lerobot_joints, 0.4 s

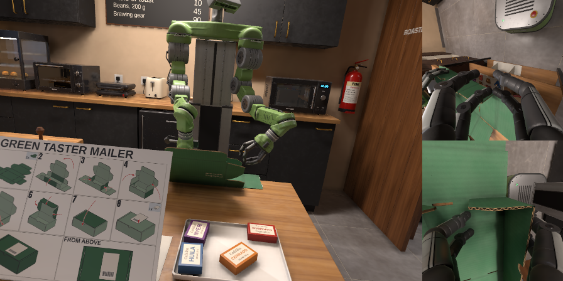R joints -15 18 45 27 50 -129 -119, 524 -63 808, -23 0 -97, -97 0 23, 76, tips 19 -46 146, 18 46 147, -18 46 146, -18 -45 146. L joints 25 -22 71 42 86 -136 -58, 431 212 830, -1 -62 -79, -1 79 -62, 22, tips 19 8 147, 18 -31 147, -18 -7 147, -18 7 147. Torso joints 711. Base. Camera 1579 86 1243, -96 -4 -28, -6 100 8
{"right_j1.pos": -14.9, "right_j2.pos": 17.6, "right_j3.pos": 44.6, "right_j4.pos": 27.4, "right_j5.pos": 49.8, "right_j6.pos": -128.7, "right_j7.pos": -118.5, "right_grip.pos": 60, "right_thumb_x.pos": 18.6, "right_thumb_y.pos": -45.7, "right_thumb_z.pos": 146.4, "right_index_x.pos": 18.4, "right_index_y.pos": 46.4, "right_index_z.pos": 146.7, "right_middle_x.pos": -18.4, "right_middle_y.pos": 45.8, "right_middle_z.pos": 145.8, "right_ring_x.pos": -18.4, "right_ring_y.pos": -44.5, "right_ring_z.pos": 146.4, "left_j1.pos": 25.5, "left_j2.pos": -22.2, "left_j3.pos": 71.0, "left_j4.pos": 42.4, "left_j5.pos": 86.5, "left_j6.pos": -136.3, "left_j7.pos": -58.2, "left_grip.pos": 18, "left_thumb_x.pos": 18.6, "left_thumb_y.pos": 7.6, "left_thumb_z.pos": 146.8, "left_index_x.pos": 18.4, "left_index_y.pos": -30.7, "left_index_z.pos": 146.6, "left_middle_x.pos": -18.4, "left_middle_y.pos": -7.2, "left_middle_z.pos": 146.9, "left_ring_x.pos": -18.4, "left_ring_y.pos": 7.4, "left_ring_z.pos": 147.0, "t1.pos": 711.1, "forward.pos": 0.0, "left.pos": 0.0, "turn_left.pos": 0.0}

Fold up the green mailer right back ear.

{"right_j1.pos": -14.7, "right_j2.pos": 20.5, "right_j3.pos": 41.2, "right_j4.pos": 25.0, "right_j5.pos": 49.9, "right_j6.pos": -128.1, "right_j7.pos": -119.1, "right_grip.pos": 63, "right_thumb_x.pos": 18.1, "right_thumb_y.pos": -48.4, "right_thumb_z.pos": 147.1, "right_index_x.pos": 18.4, "right_index_y.pos": 46.3, "right_index_z.pos": 146.5, "right_middle_x.pos": -18.4, "right_middle_y.pos": 44.7, "right_middle_z.pos": 146.9, "right_ring_x.pos": -18.4, "right_ring_y.pos": -54.1, "right_ring_z.pos": 147.0, "left_j1.pos": 23.4, "left_j2.pos": -18.7, "left_j3.pos": 67.9, "left_j4.pos": 41.2, "left_j5.pos": 85.7, "left_j6.pos": -133.2, "left_j7.pos": -58.9, "left_grip.pos": 7, "left_thumb_x.pos": 18.7, "left_thumb_y.pos": 3.7, "left_thumb_z.pos": 146.6, "left_index_x.pos": 18.4, "left_index_y.pos": -23.1, "left_index_z.pos": 146.5, "left_middle_x.pos": -18.4, "left_middle_y.pos": -3.7, "left_middle_z.pos": 146.2, "left_ring_x.pos": -18.4, "left_ring_y.pos": 3.6, "left_ring_z.pos": 146.3, "t1.pos": 710.2, "forward.pos": 0.0, "left.pos": 0.0, "turn_left.pos": 0.0}
